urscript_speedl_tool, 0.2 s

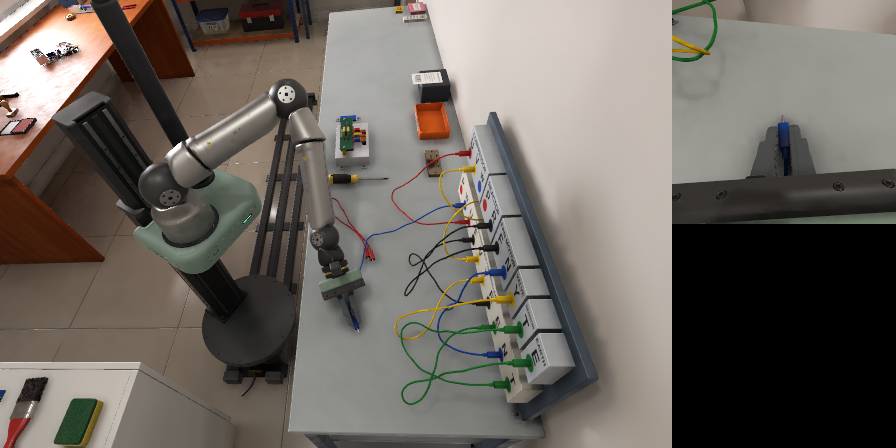R -45 893 385, 28 57 -77, -94 0 -34, 11. Base. Camera 1710, -8 79 61, 99 10 0

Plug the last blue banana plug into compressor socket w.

speedl(in_tool([0.078, -0.007, -0.060, 0.00, 0.00, 0.00]), a=5)
rq_move(255)
set_base([0.000, 0.000, 0.00])
